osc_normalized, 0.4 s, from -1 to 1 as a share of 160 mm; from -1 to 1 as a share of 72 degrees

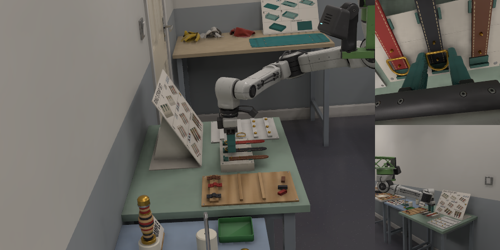R 840 88 42, 0 0 -100, -21 98 0, 37. Base. Camera 489 1775 805, 27 -89 -36, -96 -26 -9

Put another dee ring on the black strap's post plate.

[0.000, 0.001, -0.015, 0.000, 0.000, 0.000, -0.11, 0.000, 0.000, 0.000]
